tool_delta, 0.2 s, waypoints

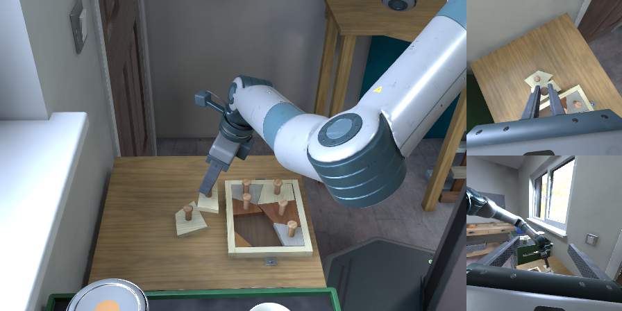R 203 344 1173, -45 7 -89, -89 8 45, 128. L -37 748 826, -32 94 10, 30 0 95, 20. Camera 858, 2 63 78, 100 -3 0

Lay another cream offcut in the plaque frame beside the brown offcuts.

R500500500 L425515473459500613480
